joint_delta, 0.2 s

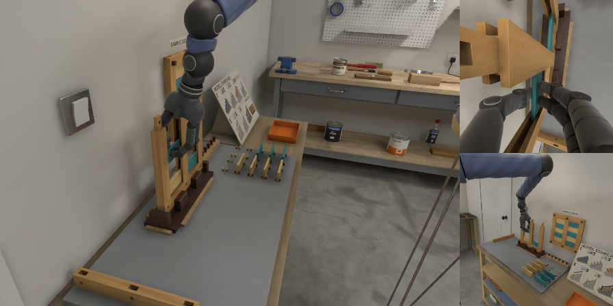R joints 102 21 -122 98 -58 -11 -14, 856 -66 237, 32 -1 -95, -95 1 -32, 4, tips 0 -15 177, 15 11 177, -15 12 178. Torso joints 881. Base. Camera 493 643 637, 23 -85 -46, -96 -28 4

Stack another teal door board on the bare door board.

R471494487486523471492496t500508496i500495499m500494498 T501
